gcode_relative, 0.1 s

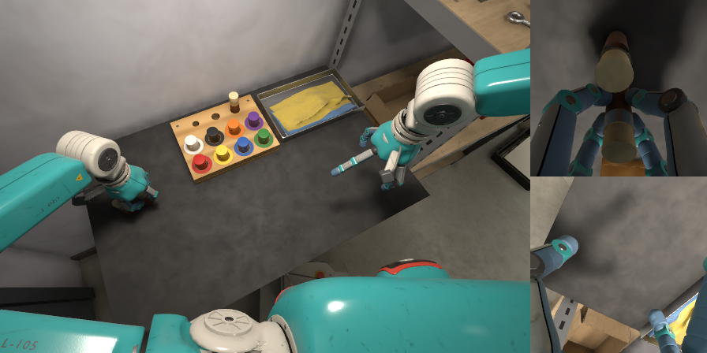R 370 1 171, 1 0 -100, 95 30 1, 92, tips 0 -53 123, 96 0 108, 0 52 123, -96 0 109. L 323 533 44, 0 -2 -100, 17 99 -1, 21, tips 0 17 123, 17 0 123, 0 -17 124, -17 0 123. Base. Camera 122 248 642, 41 -3 -91, 2 -100 4

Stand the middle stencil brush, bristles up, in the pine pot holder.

T1 G91 G1 X0.0 Y0.0 Z0.0 A0.0 B0.0 C0.0 S92.4
T2 G91 G1 X0.0 Y0.0 Z0.0 A0.0 B0.0 C0.0 S5.4
T2 M100 (thumb) 0.0 -4.6 -1.1
T2 M100 (index) -5.2 0.0 -1.3
T2 M100 (middle) 0.0 6.0 -2.2
T2 M100 (ring) -1.2 0.0 -1.7
